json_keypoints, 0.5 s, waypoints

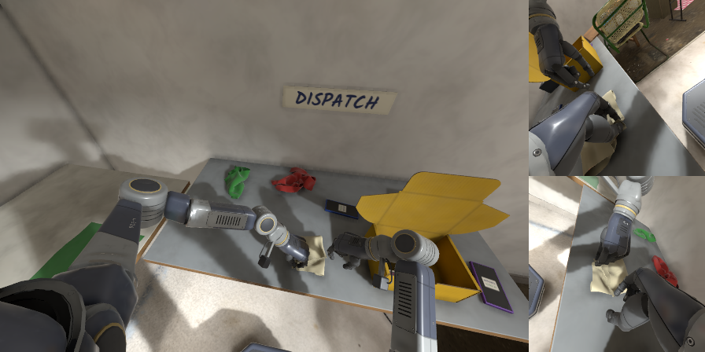R 422 -175 68, 0 0 -100, 50 86 0, 17, tips 15 25 124, 15 69 125, 7 44 74, -10 40 66, -21 39 59. L 411 -37 16, 0 0 -100, 4 100 0, 0, tips 14 -47 123, 15 -63 125, 7 -44 66, -10 -41 58, -21 -40 53. Base. Head 10 42. Camera 115 14 682, 73 13 -67, 17 -98 0
{"right": {"points": [422.7, -174.9, 187.7, 413.0, -190.8, 67.7, 431.5, -159.1, 67.7], "thumb": [15.2, 24.6, 124.1], "index": [15.5, 69.1, 125.4], "middle": [6.5, 43.6, 74.5], "ring": [-9.8, 40.0, 65.8], "little": [-21.3, 39.3, 59.3]}, "left": {"points": [410.2, -37.2, 135.7, 411.0, -27.5, 15.7, 410.2, -47.5, 15.8], "thumb": [14.4, -46.6, 123.1], "index": [15.4, -63.4, 125.1], "middle": [6.8, -44.2, 65.9], "ring": [-9.5, -40.5, 58.4], "little": [-21.3, -40.1, 53.3]}, "base": [0.0, 0.0, 0.000], "head": [0.175, 0.735]}

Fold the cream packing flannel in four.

{"right": {"points": [422.3, -167.3, 185.0, 413.3, -184.7, 65.0, 431.3, -149.7, 65.0], "thumb": [15.2, 22.6, 124.1], "index": [15.5, 71.1, 125.4], "middle": [6.5, 43.5, 74.6], "ring": [-9.8, 40.1, 66.5], "little": [-21.1, 39.3, 59.3]}, "left": {"points": [410.0, -25.0, 137.2, 410.2, -23.9, 16.7, 409.4, -44.2, 18.3], "thumb": [15.8, -52.8, 120.8], "index": [16.6, -55.1, 122.9], "middle": [6.9, -45.2, 62.5], "ring": [-10.5, -42.0, 56.6], "little": [-21.5, -42.1, 50.9]}, "base": [-0.1, -0.2, 0.000]}
